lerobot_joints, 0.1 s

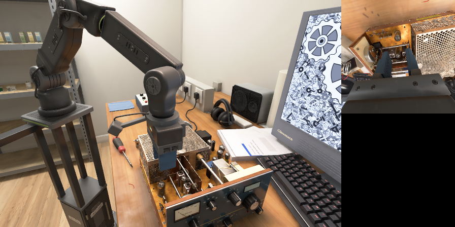R joints 6 48 73 0 59 -51, 535 -109 169, 0 0 -100, -71 71 0, 34. Camera 687 -402 435, -38 83 -41, 91 41 -1
{"j1.pos": 6.4, "j2.pos": 47.8, "j3.pos": 73.5, "j4.pos": 0.1, "j5.pos": 58.7, "j6.pos": -51.3, "grip.pos": 36}

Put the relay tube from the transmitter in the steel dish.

{"j1.pos": 6.4, "j2.pos": 49.9, "j3.pos": 74.5, "j4.pos": 0.1, "j5.pos": 55.6, "j6.pos": -51.3, "grip.pos": 36}
